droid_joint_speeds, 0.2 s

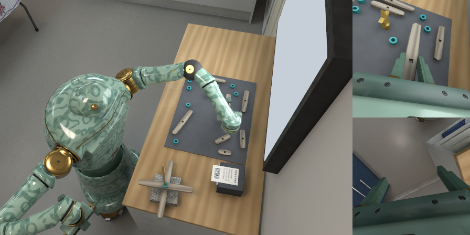R joints 83 96 -39 140 160 -131 101, 338 -366 121, 0 0 -100, 9 100 0, 110. L joints 133 28 -138 73 -137 134 92, 592 418 77, -29 72 -64, 93 37 -1, 27. Torso joints 147. Base. Camera 770 -401 1239, -28 47 -84, 87 49 -1

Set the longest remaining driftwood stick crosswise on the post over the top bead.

[0.00, -0.01, 0.01, 0.00, 0.01, -0.01, 0.01, 0.00, 0.36, 0.04, 0.08, 0.75, -0.11, -0.09, 0.04, 1.00, 0.000, 0.000, 0.000, 0.00]
